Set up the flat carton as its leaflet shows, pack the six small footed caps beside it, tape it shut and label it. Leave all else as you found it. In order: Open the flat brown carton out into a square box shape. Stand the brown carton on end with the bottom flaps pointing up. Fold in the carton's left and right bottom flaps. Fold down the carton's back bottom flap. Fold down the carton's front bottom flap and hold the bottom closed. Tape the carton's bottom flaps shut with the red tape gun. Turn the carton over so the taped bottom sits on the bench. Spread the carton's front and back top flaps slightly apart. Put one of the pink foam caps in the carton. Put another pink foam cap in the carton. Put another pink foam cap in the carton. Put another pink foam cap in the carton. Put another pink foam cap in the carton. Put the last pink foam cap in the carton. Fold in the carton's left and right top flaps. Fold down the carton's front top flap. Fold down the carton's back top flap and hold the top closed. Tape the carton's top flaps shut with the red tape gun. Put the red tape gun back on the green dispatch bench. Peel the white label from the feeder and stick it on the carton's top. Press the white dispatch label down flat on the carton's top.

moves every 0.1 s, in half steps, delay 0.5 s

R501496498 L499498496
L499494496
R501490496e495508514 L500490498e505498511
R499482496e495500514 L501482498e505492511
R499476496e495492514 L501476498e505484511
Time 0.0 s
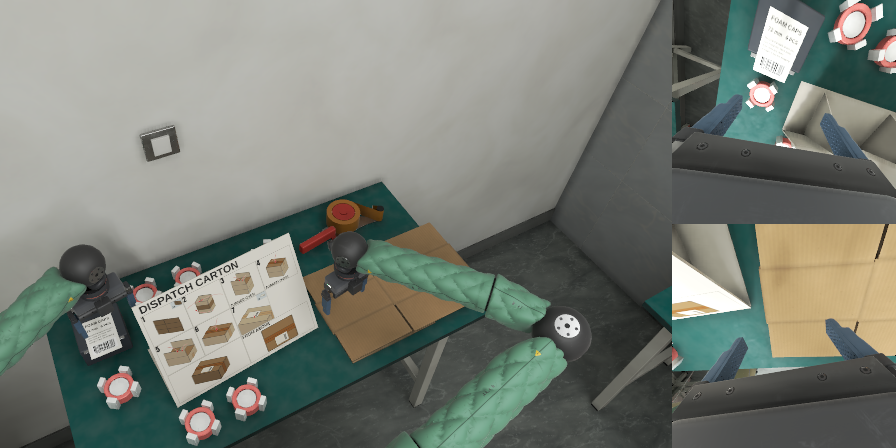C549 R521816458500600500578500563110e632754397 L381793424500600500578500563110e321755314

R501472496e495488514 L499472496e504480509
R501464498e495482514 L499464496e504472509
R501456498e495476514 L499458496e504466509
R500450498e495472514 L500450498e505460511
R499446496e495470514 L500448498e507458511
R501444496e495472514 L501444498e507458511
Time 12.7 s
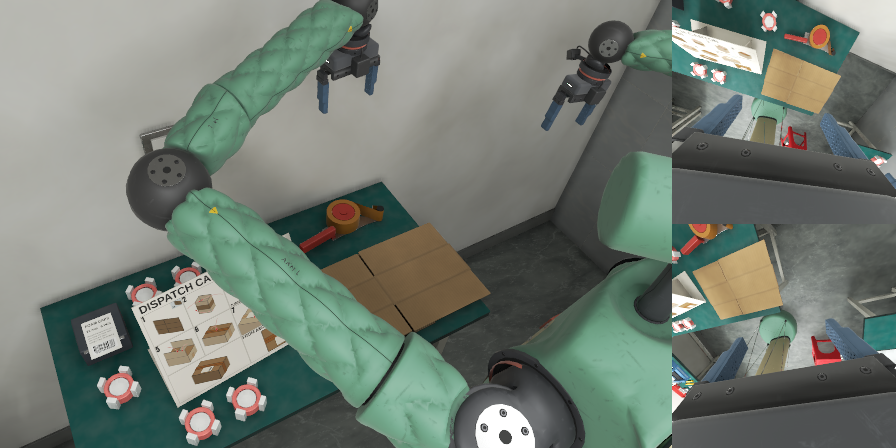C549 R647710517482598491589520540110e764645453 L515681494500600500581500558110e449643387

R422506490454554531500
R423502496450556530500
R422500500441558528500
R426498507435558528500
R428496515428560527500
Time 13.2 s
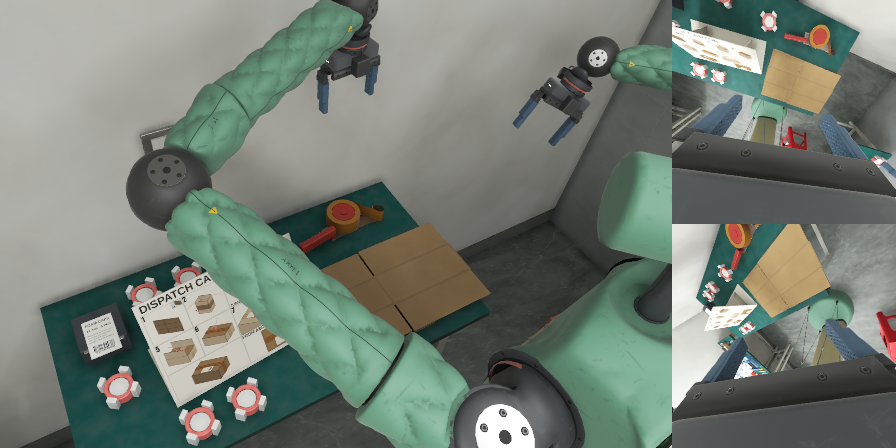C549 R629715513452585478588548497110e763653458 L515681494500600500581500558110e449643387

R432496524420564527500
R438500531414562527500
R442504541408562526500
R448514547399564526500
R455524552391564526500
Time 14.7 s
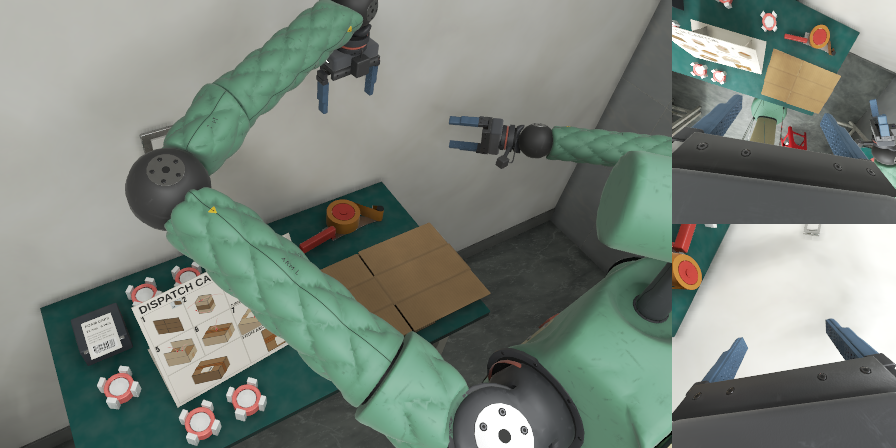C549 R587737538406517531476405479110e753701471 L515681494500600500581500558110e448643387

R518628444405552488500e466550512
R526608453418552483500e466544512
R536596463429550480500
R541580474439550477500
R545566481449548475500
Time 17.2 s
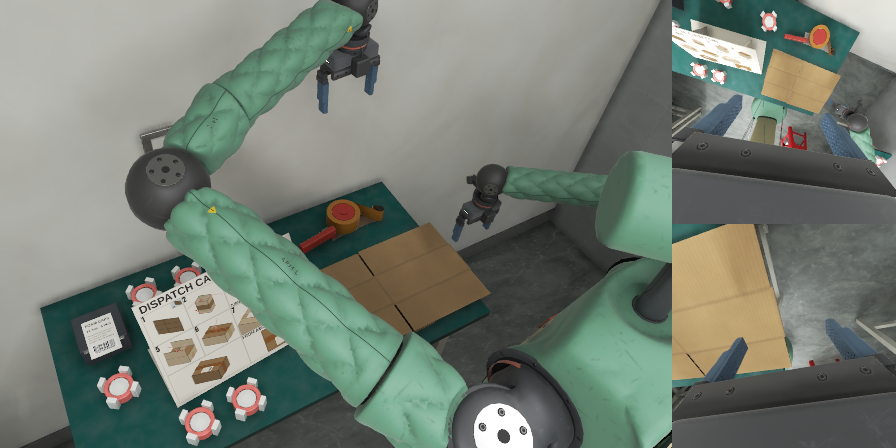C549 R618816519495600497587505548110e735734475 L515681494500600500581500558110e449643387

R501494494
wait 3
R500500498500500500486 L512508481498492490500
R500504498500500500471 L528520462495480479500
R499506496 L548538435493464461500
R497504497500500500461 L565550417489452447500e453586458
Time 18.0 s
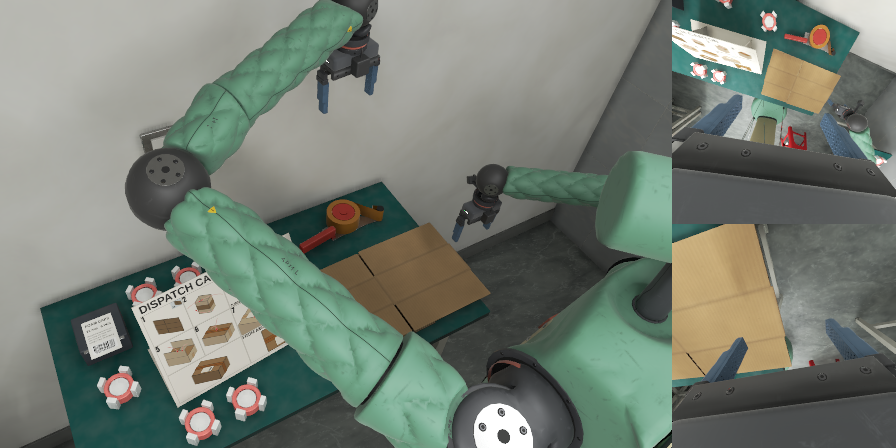C549 R618815519495600497587505548110e736733475 L515681494500600500581500558110e449643387

R497504497 L569548410482446443500e450590446
R500506498502500500484 L569538412476442442500e453592441
R501508498 L567528418472440441500e459590440
R501508498500500500485 L561522426468440442500e461590433
R501508498 L551514438462442445500e468576436
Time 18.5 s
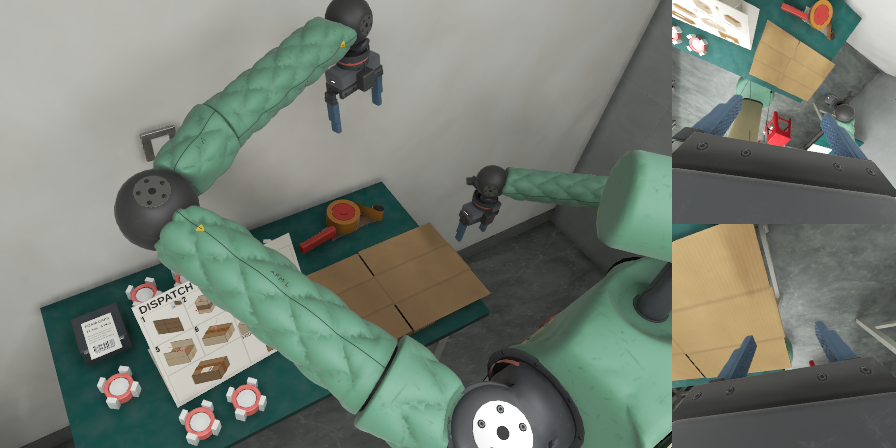C549 R618817519495600497587506548072e735734475 L523687485520598498568488572110e444650383

R500508498500500500484 L543510447456442447500
R500506498 L533506457455444447500
R500508498500500500491 L525506465453444448500
R500512498 L515506476451446450500e487552446
R499516496500500500492 L507506486448450453500e488538449
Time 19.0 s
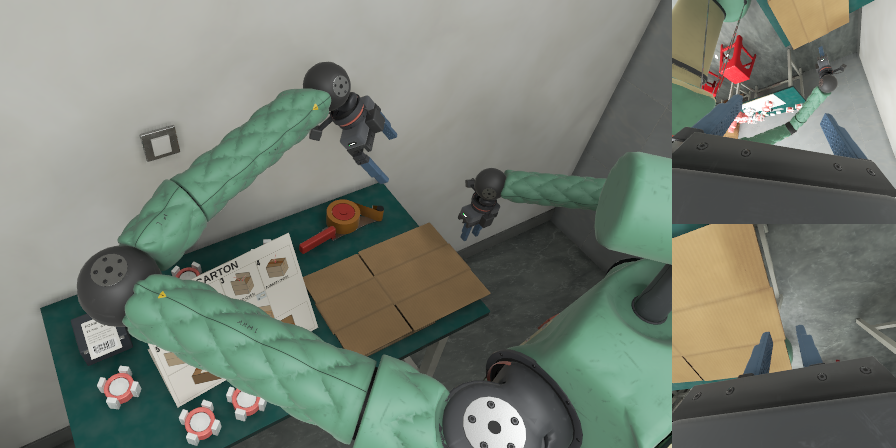C549 R617819519495600497587505548034e735735475 L539696465566575500514487598110e431671365

R501520498 L501510494446452453500
R501524498 L496514501446452453500
R500532498 L489520507444452454500
R500536498 L481526515442452454500
R500536498 L476532520442454454500
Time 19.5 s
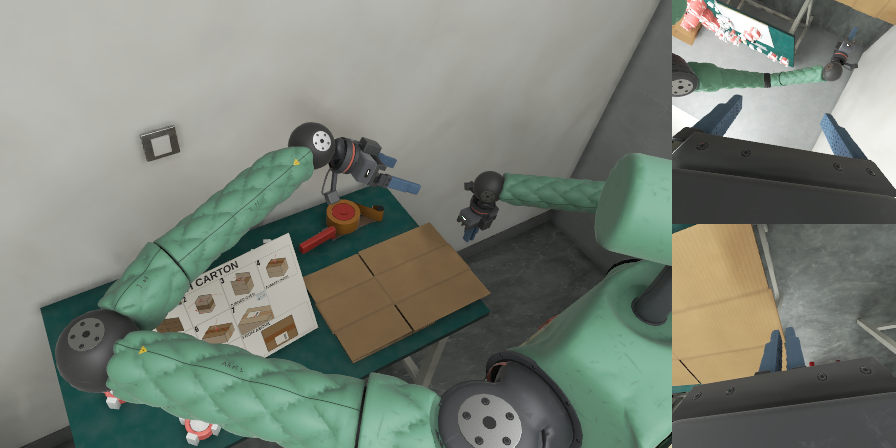C549 R617823519495600497587505548000e734737474 L546698456589542516469534589110e425685346

R500532498 L473538523442456454500
R500528498 L469546526440456455500
R501522498 L466554529440458455500
R501512496 L464562531440458455500
L462572532440458455500
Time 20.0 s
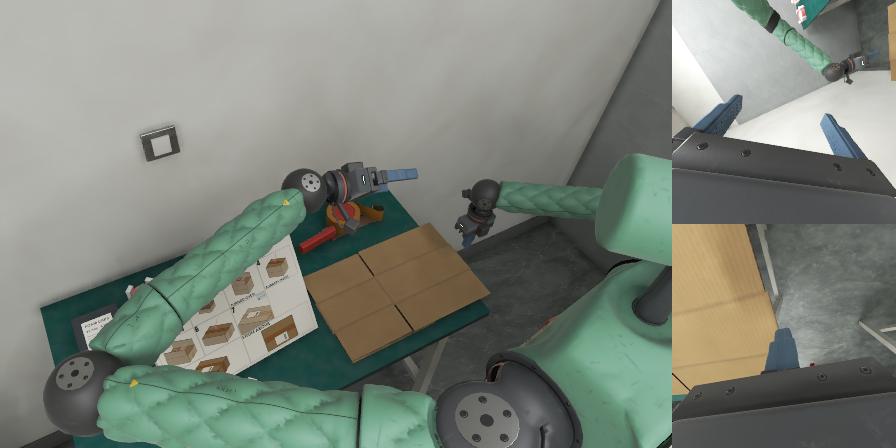C549 R617831519495600497587506548000e732741473 L543704459590518540464584541110e422692334

R500498498 L462576530440456457500
L461586526438456457500
R500496498 L461594526438456457500
L462598523441458459500
L465604519439456459500
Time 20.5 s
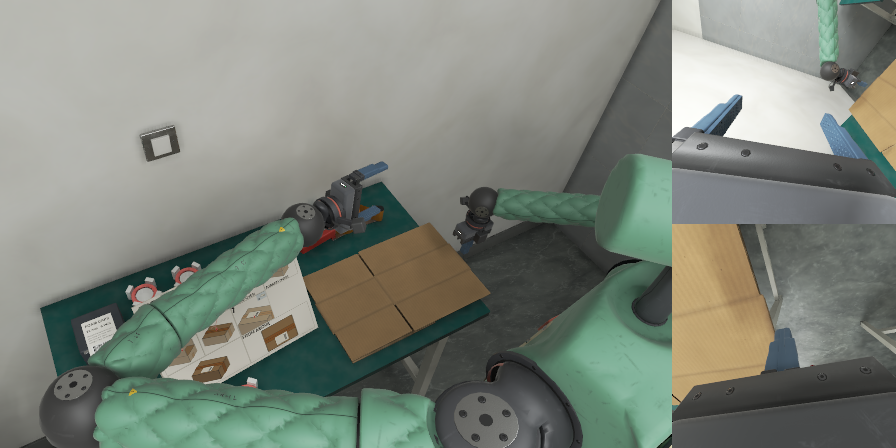C549 R617838519495600497587506548000e731744472 L535718467575513565501598480110e422694329

L468610514437454459500
L475610506439454461500
L477614499439454461500
L480616492440454465500
L485618487436452466500
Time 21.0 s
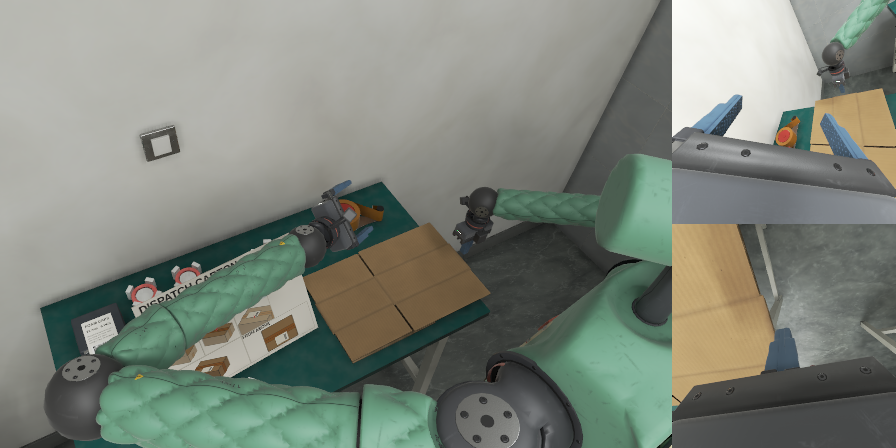C549 R617838519495600497587506548000e731744472 L525743475553529580551564443110e422693333

L491616480437452468500
L498610474437452470500
L502608465436450472500e522504569
L506602457435450476500e525504570
L513594450435452478500e529510571
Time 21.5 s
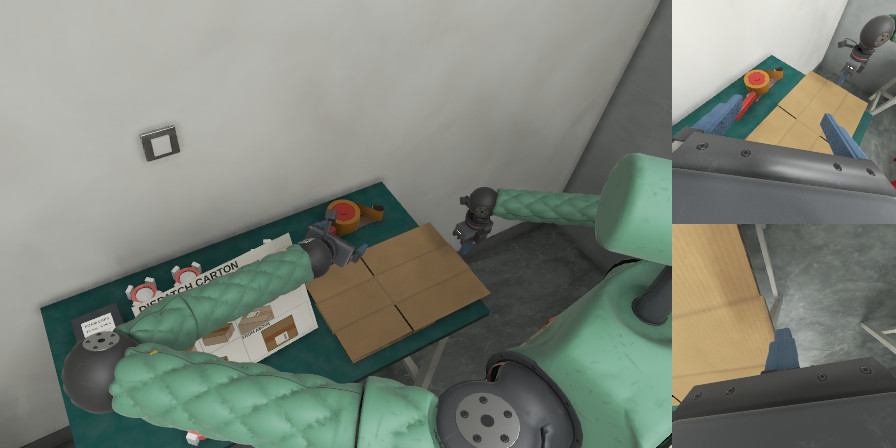C549 R617838519495600497587506548000e731744472 L519774476535558574588506453110e425695343

L518586446438454482500e530516567
L517582449443458485500
L515576457454468488500
L511576471471480492500
L507570486487490497500e523544527
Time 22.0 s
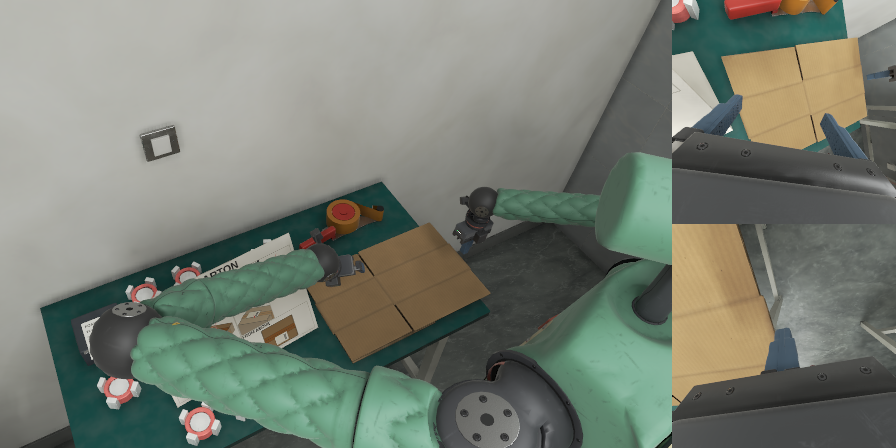C549 R617838519495600497587506548000e731744472 L519803468526585545595468505110e430698358

L502564491
L499550496
L500528498
hold
hold
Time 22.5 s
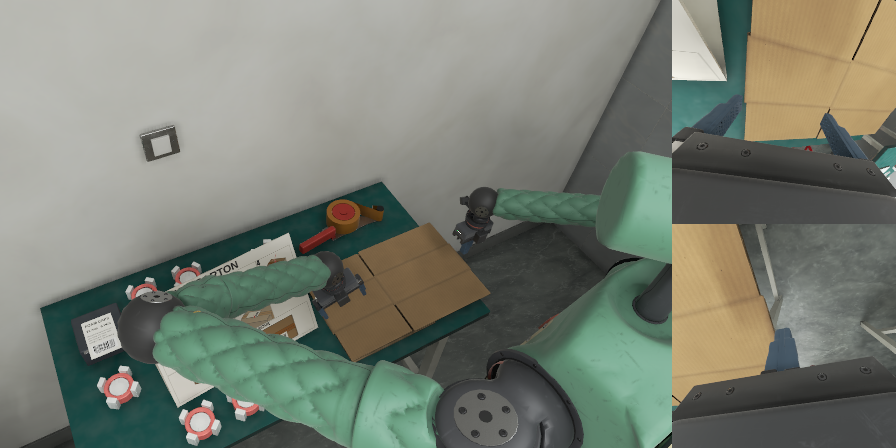C549 R617838519495600497587506548000e731744472 L523825459527595516583468545110e435706368

hold
hold
hold
L501496494
hold
hold
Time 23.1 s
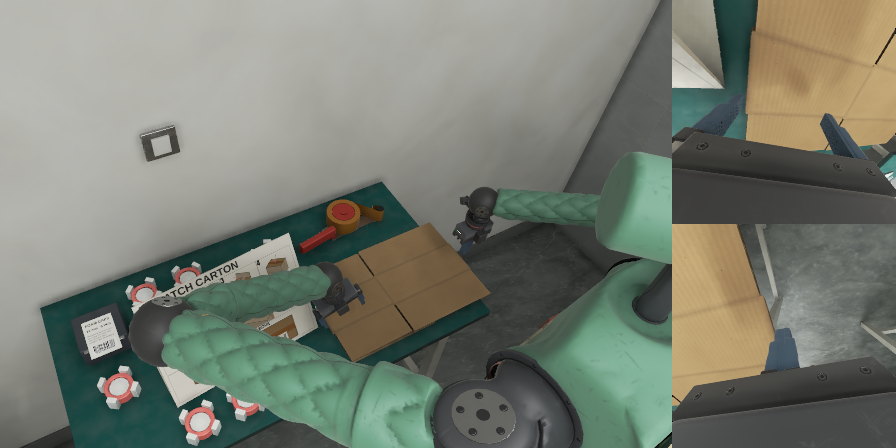C549 R617838519495600497587506548000e731744472 L523834459527595515583469546110e438712370

hold
R500508498 L500508498
R497520497 L499520496
R497524497 L501522496
R499516496 L500516498
R499506496502500500500 L502508500e510506516
R497500495 L506502499
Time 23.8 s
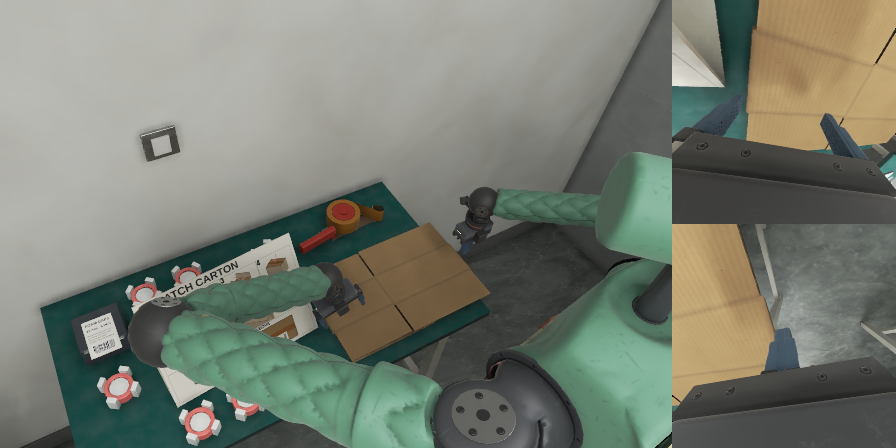C549 R617838519495600497587506548000e731744472 L523834458527595515583469546110e438712370

R492498494 L509500502
R490496492 L513500503
R490492492 L513500503
R490486492 L511500504
R490478492 L511498504
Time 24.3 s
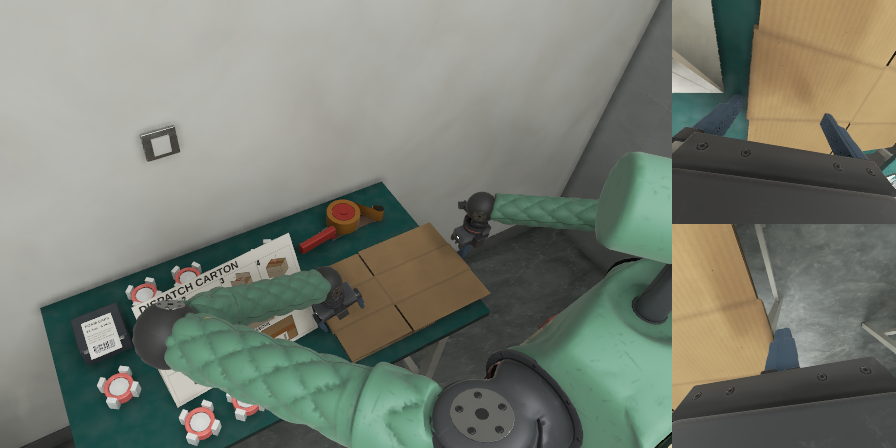C549 R617843519495600497587505548000e729747471 L523838458527595515583469546110e439715371

R485468489 L513498503503500495500
R483460488 L515494503507500488500
R482456486 L513488503512500481500
R480454484 L513486501515502476500
R480454484 L513484501514502474500
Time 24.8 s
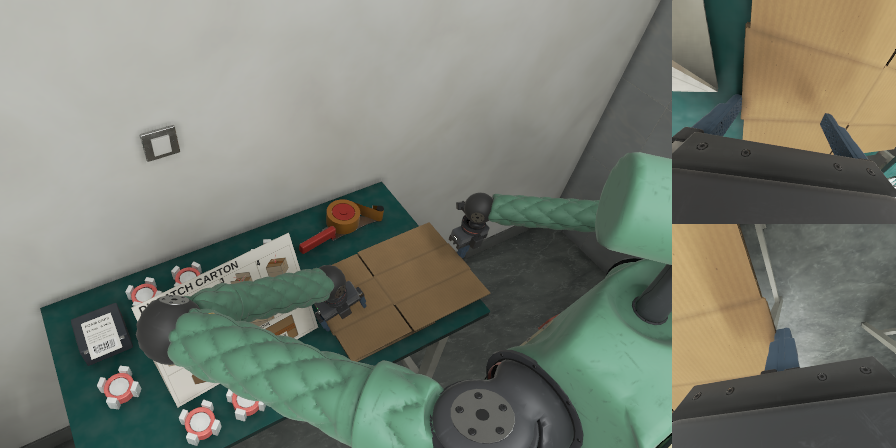C549 R616842518496600498588504548000e729748472 L524839459526596514584471546110e440715373

R485448487 L517482504517502469500
R491452490 L520480508517500469500e495532462
R494468493 L520486508513500476500e499524478
Le504520493
hold
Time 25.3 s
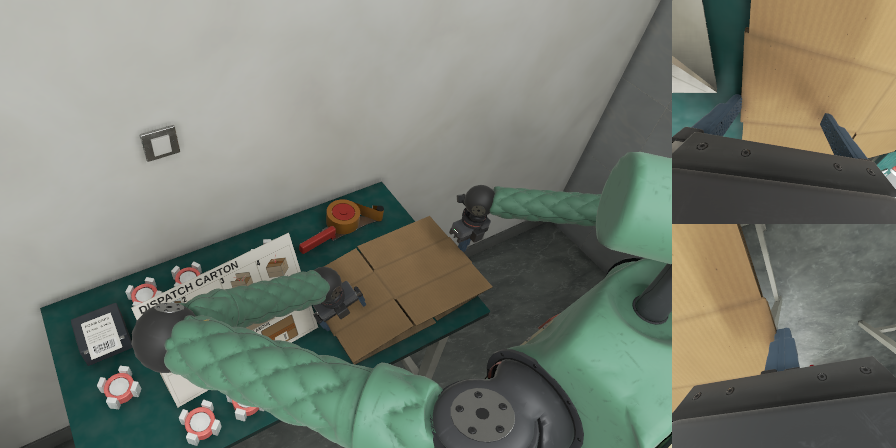C549 R614833518497600499588503548000e730744473 L524837459532593518581463545110e438716368

hold
hold
R499480496 L523488509510502483500
R508460500 L534482514518502471500
R513450503 L543478517521500466500
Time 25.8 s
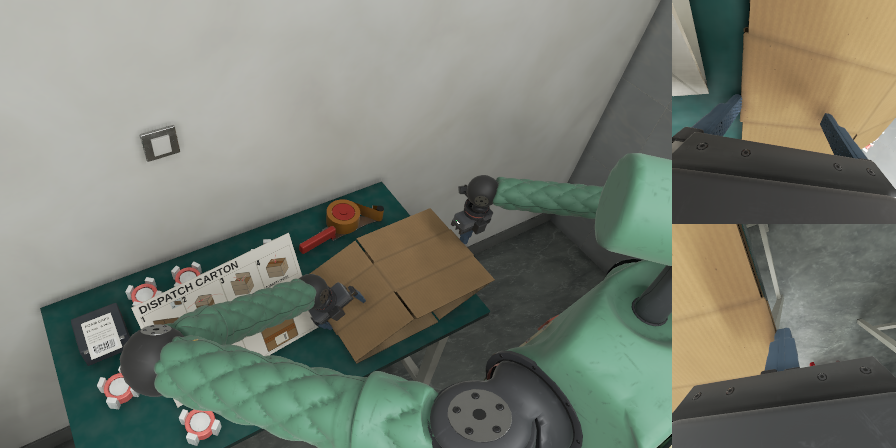C549 R613824517496600498587504548000e731741474 L524835459546585526574447542110e436718361

R513450503 L543480518521500466500
R514454505 L544480520521500466500
R511456504 L544482520519500467500
R504460499 L540482519519500469500
R497462497 L535484518519500469500e549606454
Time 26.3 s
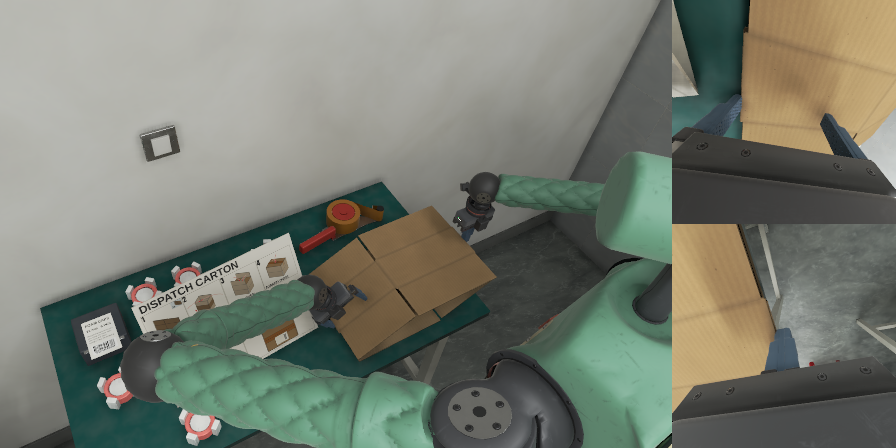C549 R615820518496600498587504548000e733738474 L527833461553580529570440539110e436722357

R487468491 L528486512516500472500
R482474486 L521488509513500478500
R475476483 L514492505509500486500
R471478480499500502500 L506492501
R466480477491500514500 L493490496
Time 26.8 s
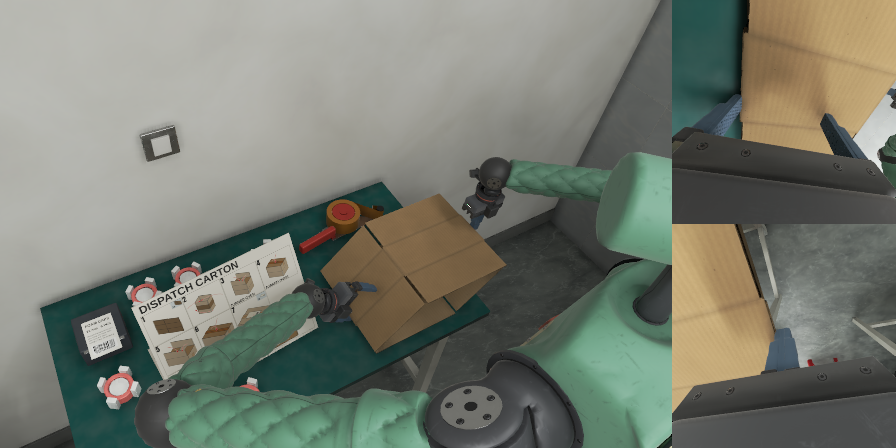C549 R619808520496600498587504548000e737731475 L536830466571559539552419529110e441742345

R461482474484500528510 L487492489
R459484473478500538507 L485490487
R459488473476500545518 L487490487
R463494476473500550500 L485492487
R473500482471502552534e517516475 L481494488
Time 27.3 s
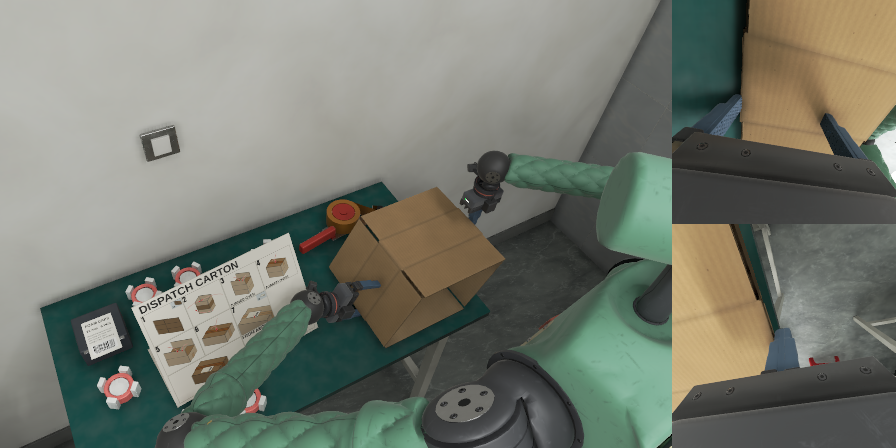C549 R614802518495600498587505548000e735731477 L539828468578544544539410521110e447756337

R475506483472502554500 L485496489
R476514485470500556522 L489498490
R478518487470500556500 L489498490e493490506
R475524483470500554520 L491498490e496490507
R475524483471502552500 L489498490e497494505
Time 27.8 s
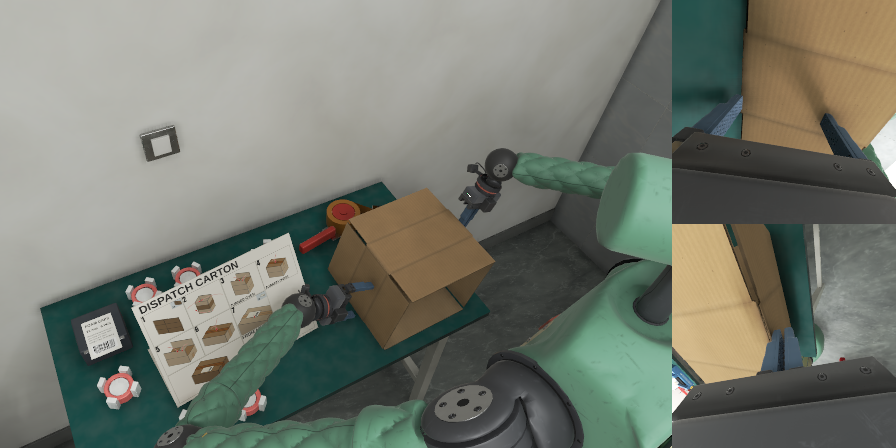C549 R605799513464591479579542544015e740731472 L534826465579543544537410520109e446756331

R475524481471500552513 L492498492
R475522481475500549500 L492498494
R474516484478500544500 L495498495
R475510483478500538500 L495498495
R478504485481500533500
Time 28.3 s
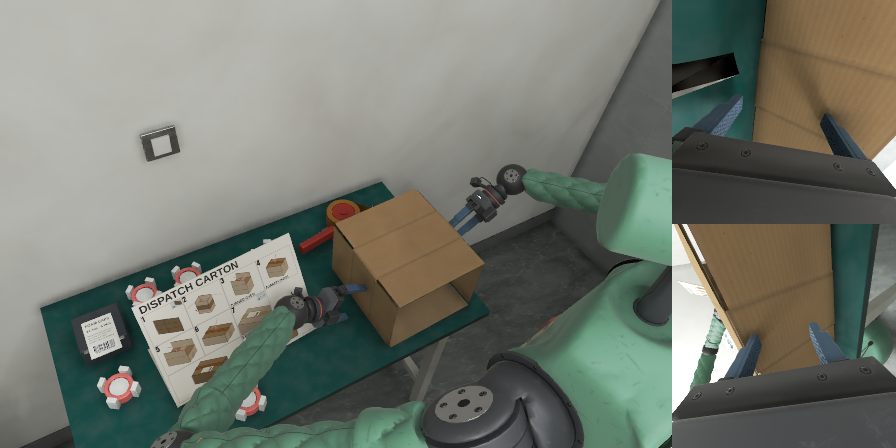C549 R600803510427555459548583527077e742743462 L530825462579543544538410521109e444754328

R485500489490500519500 L501498498502500500500
R490498492497500507500 L504498499501500498500
hold
hold
hold
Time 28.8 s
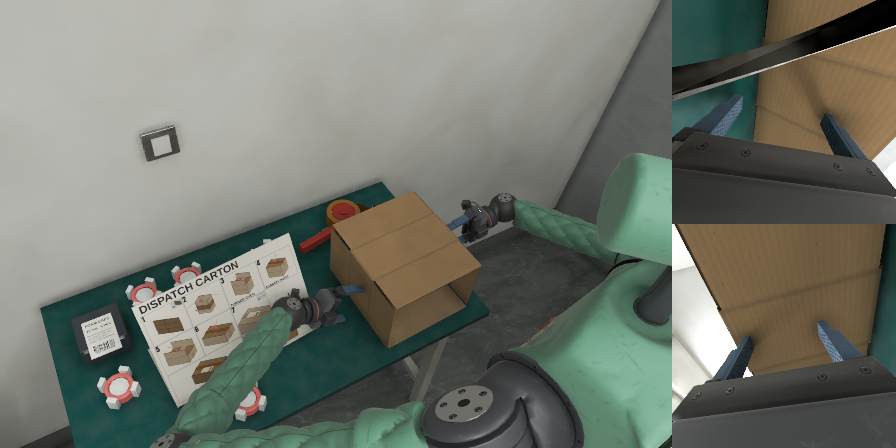C549 R594809506413510452509599505090e730770448 L528825461579543544538410521110e444753327

R497492495 L506490501499500502495
R494484493500500498500 L506480501498500500489
R492474492493500496500 L505466497493500497500
R490468492487500491500 L504458491486500493495
R487460487480500486500 L503446485478500487500e481466515
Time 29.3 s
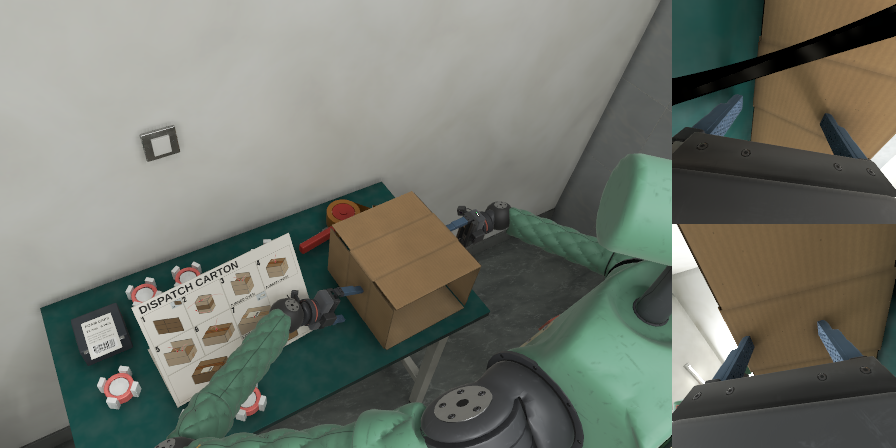C549 R592809506413500451500600500090e726775445 L528825461580541544536409520109e444755326

R481452482471502482500 L501436477473500480495e480464509
R476450477464500480500 L497430470467500475500e482468500
R473448473460500477500 L496426466464498470495e484474494
R470450470457500473500 L494424465460496462500e485478487
R469458466452500472500e506466535 L493428463458494461495e491486481
